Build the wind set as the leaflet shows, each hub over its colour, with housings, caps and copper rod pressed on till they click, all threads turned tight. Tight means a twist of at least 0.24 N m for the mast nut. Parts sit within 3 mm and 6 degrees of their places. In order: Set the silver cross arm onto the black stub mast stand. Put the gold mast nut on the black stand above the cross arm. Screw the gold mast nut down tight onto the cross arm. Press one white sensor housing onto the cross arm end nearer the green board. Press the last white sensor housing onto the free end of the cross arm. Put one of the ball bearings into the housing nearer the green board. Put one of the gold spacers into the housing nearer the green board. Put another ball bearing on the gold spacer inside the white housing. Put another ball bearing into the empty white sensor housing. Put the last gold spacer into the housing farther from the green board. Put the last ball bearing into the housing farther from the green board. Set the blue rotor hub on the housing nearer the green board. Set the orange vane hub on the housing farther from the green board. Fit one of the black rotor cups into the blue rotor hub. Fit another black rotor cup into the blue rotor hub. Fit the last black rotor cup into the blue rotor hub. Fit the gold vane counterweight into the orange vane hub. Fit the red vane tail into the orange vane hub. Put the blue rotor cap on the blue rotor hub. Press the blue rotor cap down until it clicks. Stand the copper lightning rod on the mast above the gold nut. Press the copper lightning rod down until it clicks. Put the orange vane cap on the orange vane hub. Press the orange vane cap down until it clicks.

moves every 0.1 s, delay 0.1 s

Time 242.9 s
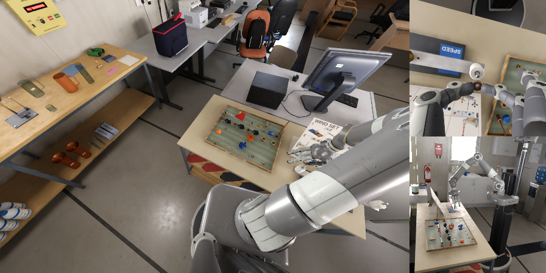C557 R650689328489599495407492535013t500481658i530595676m500516660r470599675e607547289

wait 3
R499500499500500499500
R498500497499500498500
R497499496499500497500
R497499495499500497500
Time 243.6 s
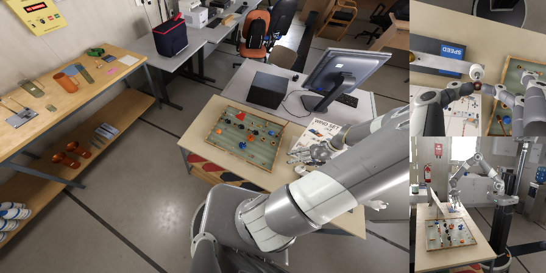C557 R650689327491599494407494535013t500481658i530595676m500516660r470599675e606546289

R497500495499500497500
R497501495498500497500
R497500496498500497500
R498501497
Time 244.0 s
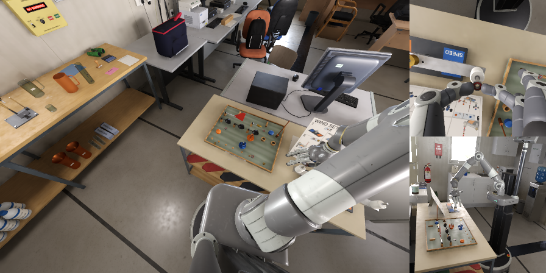C557 R649689325496600492406499535013t500481658i530595676m500516660r470599675e603544290

R500503498500500499500
R501505499
R500504500
R499504500
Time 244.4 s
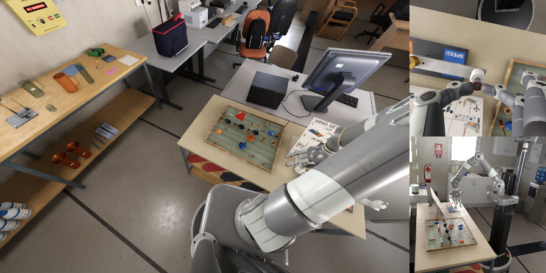C557 R649691324497600492406500535013t500481658i530595676m500516660r470599675e603544291

R500505500
R500506500
R500506500
R500505500
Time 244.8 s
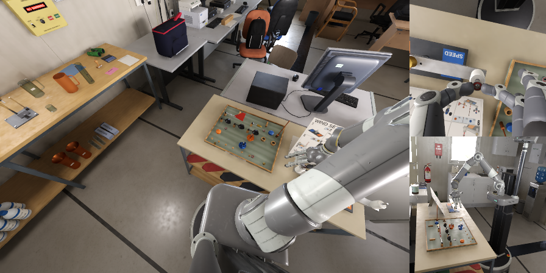C557 R648693324497600492406500535013t500481658i530595676m500516660r470599675e604545292

R500505500
R500505500
R500505500
R500505500
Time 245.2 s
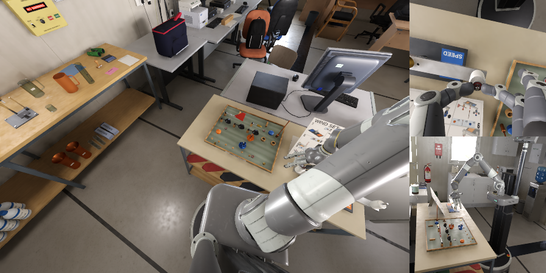C557 R649695324497600492406500535013t500481658i530595676m500516660r470599675e605547292

hold
R500501500
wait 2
Rt500502499m500497499
Rt500499500m500499500
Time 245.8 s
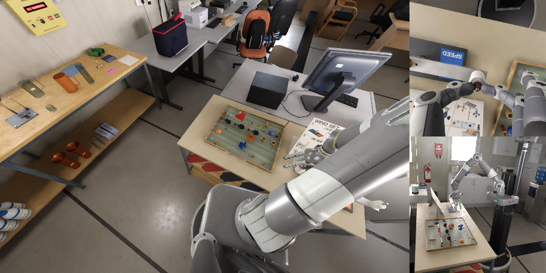C557 R649696324497600492406500535013t500481658i530595676m500516660r470599675e606548293

Rt500498500m500502500
Rt500497500m500503500
Rt500498500i500507497r500506497
Ri500517491r500514491
